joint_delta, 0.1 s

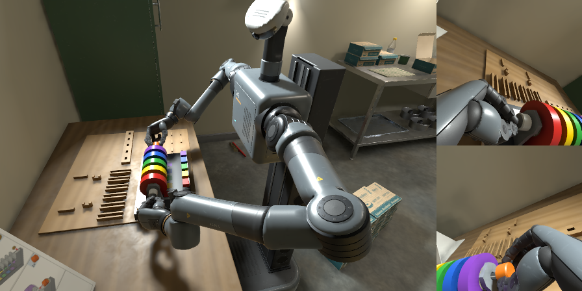R joints -24 82 -17 136 16 -3 118, 439 -165 97, 10 90 -44, 98 -15 -9, 19, tips 17 28 123, 25 63 125, 6 63 124, -14 43 56. L joints 21 93 -44 129 146 -13 17, 452 140 81, -14 -93 -33, -96 6 26, 0, tips 17 -42 123, 24 -53 124, 6 -50 124, -13 -41 61. Torso joints 636. Base. Camera 394 718 673, -20 -80 -56, -97 23 2

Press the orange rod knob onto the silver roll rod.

R507491483492496501490485t503520494i499487496m500493497r500499501 L499500501500501500499500t501496499i500501499m500501500r500500500 B500500500
